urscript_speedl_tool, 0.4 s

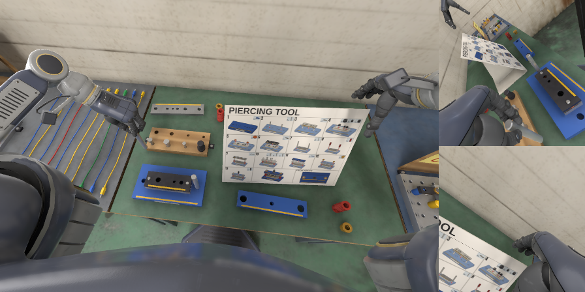R 353 368 288, 0 100 0, 14 0 99, 96, tips 15 -12 123, 21 106 124, 4 106 125, -13 107 122, -28 104 102. L -271 495 318, 0 100 1, -99 0 13, 5, tips 15 -35 124, 25 -54 126, 5 -58 125, -10 -43 56, -22 -42 51. Base. Head 8 62. Camera 693, 0 88 47, 100 0 0

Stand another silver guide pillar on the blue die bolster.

speedl(in_tool([0.000, 0.000, 0.000, 0.00, 0.00, 0.00]), a=5) # right
rq_move(0) # right
set_thumb([0.000, 0.000, 0.000]) # right
set_index([0.000, 0.000, 0.000]) # right
set_middle([0.000, 0.000, 0.000]) # right
set_ring([0.000, 0.000, 0.000]) # right
set_little([0.000, 0.000, 0.000]) # right
speedl(in_tool([0.218, -0.019, 0.047, -0.01, 0.01, 0.57]), a=5) # left
rq_move(255) # left
set_thumb([0.000, 0.000, 0.000]) # left
set_index([0.000, 0.000, 0.000]) # left
set_middle([0.000, 0.000, 0.000]) # left
set_ring([0.000, 0.000, 0.000]) # left
set_little([0.000, 0.000, 0.000]) # left
set_base([0.000, 0.000, 0.000])
set_head([0.00, 0.00])
